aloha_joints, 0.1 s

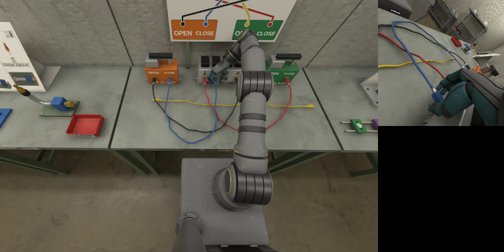R joints 4 58 -10 49 41 93 -123, 559 21 57, 2 2 -100, -30 95 1, 29, tips 12 18 104, 18 61 105, 4 60 105. Torso joints 504. Base. Head 0 62. Camera 5 159 617, 47 0 -88, 0 -100 0
[0.072, 1.009, -0.167, 0.848, 0.720, 1.626, -2.152, 0.36, 0.012, 0.018, 0.104, 0.018, 0.061, 0.105, 0.004, 0.060, 0.105, 0.504, 0.000, 0.000, 0.000, 0.001, 1.083]

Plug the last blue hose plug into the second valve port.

[0.072, 1.008, -0.167, 0.850, 0.721, 1.625, -2.151, 0.38, 0.013, 0.018, 0.104, 0.018, 0.061, 0.105, 0.004, 0.061, 0.105, 0.504, 0.000, 0.000, 0.000, 0.000, 1.082]
